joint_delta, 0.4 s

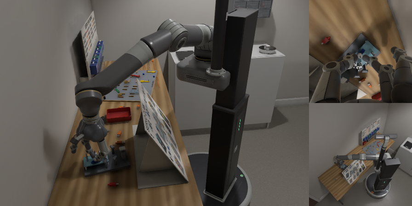R joints -96 69 -31 52 6 75 48, 183 729 931, 9 0 -100, 100 3 9, 11, tips 0 -19 176, 30 94 176, 0 15 178, -30 95 176. Torso joints 851. Base. Camera -486 1220 1611, 52 -70 -50, -81 -58 -4

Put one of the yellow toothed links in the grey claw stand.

R494481490513499512490499t500501500i500522488m500502500r500522487 B500500500
